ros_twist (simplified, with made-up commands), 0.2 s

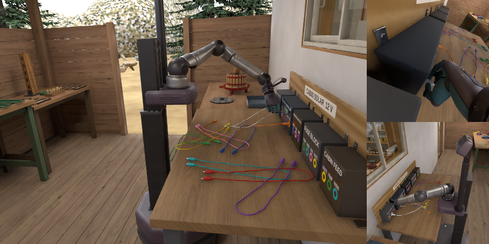R 632 83 845, 33 -1 -94, -4 -100 0, 0, tips 16 36 106, 18 58 108, 6 45 62, -11 43 56, -22 42 51. Base. Camera 322 -1428 1309, -16 93 -32, 99 15 -5

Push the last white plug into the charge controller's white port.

twist: {linear: {x: -0.001, y: -0.005, z: 0.000}, angular: {x: 0.00, y: 0.00, z: 0.00}}
gripper: {position: 0.004}
thumb: {thumb_x: -0.006, thumb_y: -0.053, thumb_z: 0.026}
index: {index_x: -0.005, index_y: 0.055, index_z: 0.021}
middle: {middle_x: 0.000, middle_y: 0.000, middle_z: 0.000}
ring: {ring_x: 0.000, ring_y: 0.000, ring_z: 0.000}
little: {little_x: 0.000, little_y: 0.000, little_z: 0.000}
cmd_vel: {linear: {x: 0.002, y: 0.000}, angular: {z: 0.00}}
